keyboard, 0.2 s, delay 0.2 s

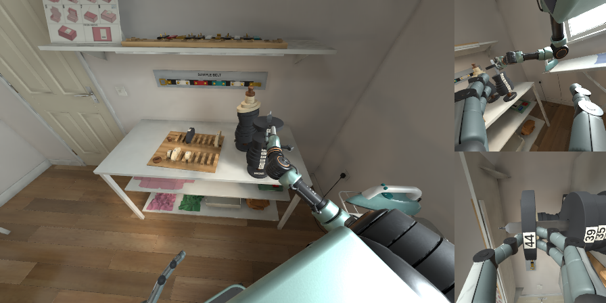R 203 423 597, 8 1 100, 0 100 -1, 16, tips 0 -18 145, 12 15 146, -12 15 146. L -79 475 39, 82 -5 56, 53 40 -75, 126, tips 0 75 145, 12 -74 147, -12 -74 147. Base. Head -26 43. Camera 784, 0 68 73, 100 0 0

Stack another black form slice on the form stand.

R> f14 x15
